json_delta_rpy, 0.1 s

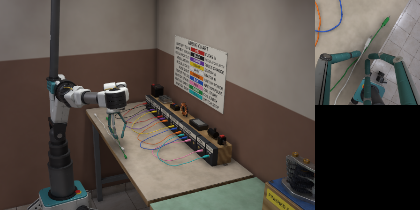R 290 -324 66, -1 -36 -93, -100 3 0, 17, tips 0 -27 200, 8 4 200, -7 4 199. Base. Camera -429 -2183 997, 44 83 -34, 88 -47 0

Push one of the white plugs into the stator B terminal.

{"arm": {"position": {"x": 2.3, "y": -14.4, "z": -5.1}, "rotation": {"roll": 1.9, "pitch": -0.1, "yaw": 0.0}, "grip": 0.09}}
